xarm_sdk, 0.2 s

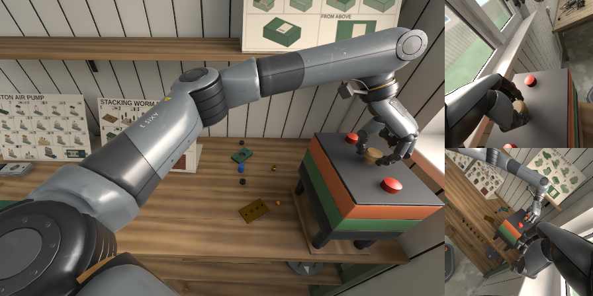R 291 -319 439, 1 0 -100, 77 64 1, 24, tips 16 26 124, 25 67 124, 6 67 125, -13 40 66. L 576 -114 313, 2 0 -100, 29 96 0, 27, tips 17 -25 123, 25 -67 124, 6 -69 125, -13 -42 57. Base. Head 30 42. Camera 123 42 617, 64 37 -67, 50 -87 0
right.set_servo_cartesian([290.6, -319.0, 439.3, 179.6, 0.1, 129.8])
right.set_gripper_position(213)
right.move_thumb(16.4, 26.5, 123.7)
right.move_index(25.4, 67.3, 124.3)
right.move_middle(5.6, 66.8, 124.6)
right.move_ring(-13.1, 40.3, 66.3)
left.set_servo_cartesian([576.4, -114.1, 312.7, 179.9, 1.4, 163.1])
left.set_gripper_position(235)
left.move_thumb(17.0, -24.8, 123.4)
left.move_index(25.3, -66.9, 124.1)
left.move_middle(5.6, -68.9, 124.5)
left.move_ring(-13.5, -41.9, 56.8)
base.move(0.0, 0.0, 0.0)
head.move(29.9, 42.0)

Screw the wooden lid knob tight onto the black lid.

right.set_servo_cartesian([290.5, -319.5, 439.0, 179.6, 0.0, 129.8])
right.set_gripper_position(212)
right.move_thumb(16.6, 25.8, 123.7)
right.move_index(25.4, 68.0, 124.3)
right.move_middle(5.6, 66.5, 124.7)
right.move_ring(-13.2, 40.3, 66.4)
left.set_servo_cartesian([576.3, -114.3, 312.6, 180.0, 0.7, 142.9])
left.set_gripper_position(104)
left.move_thumb(18.7, -54.8, 112.5)
left.move_index(24.4, -53.4, 120.3)
left.move_middle(5.6, -52.0, 118.2)
left.move_ring(-13.2, -41.2, 57.2)
